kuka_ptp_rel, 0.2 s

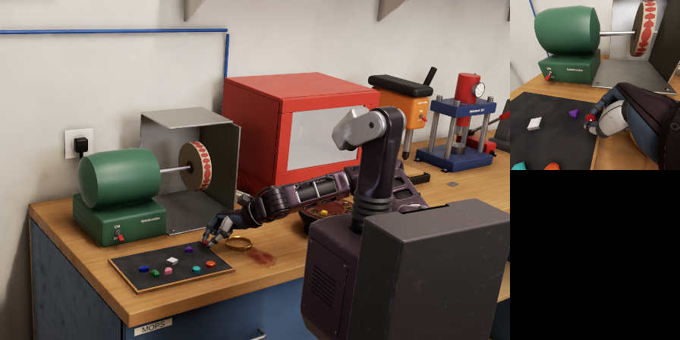R joints 98 32 -112 102 44 -31 119, 561 44 36, 1 67 -74, 100 -2 0, 6, tips 13 26 104, 13 52 105, 6 37 57, -9 34 51, -18 33 47. Torso joints 584. Base. Camera -725 710 733, 81 -49 -33, -49 -87 8

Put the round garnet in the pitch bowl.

PTP_REL {A1 0.63, A2 0.08, A3 -0.02, A4 0.18, A5 0.87, A6 -0.08, A7 -0.40}
GRIP(0.0)
